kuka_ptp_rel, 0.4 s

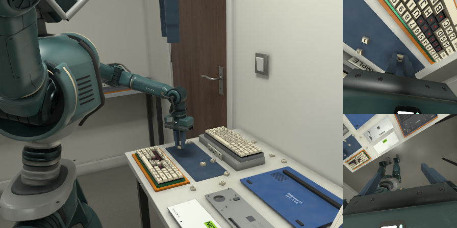R joints 161 49 -121 101 -43 109 -133, 330 -254 552, 0 0 -100, 0 -100 0, 110. L joints 38 64 -59 104 -114 79 85, 399 341 61, 0 0 -100, -76 66 0, 17. Torso joints 472. Base. Camera 276 -852 599, 8 94 -32, 99 -10 -6

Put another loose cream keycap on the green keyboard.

R: PTP_REL {A1 -0.05, A2 -0.06, A3 0.00, A4 -0.05, A5 0.00, A6 -0.02, A7 -0.02}
L: PTP_REL {A1 -9.57, A2 2.54, A3 2.54, A4 14.32, A5 -6.60, A6 0.23, A7 54.04}
L: GRIP(9.2)
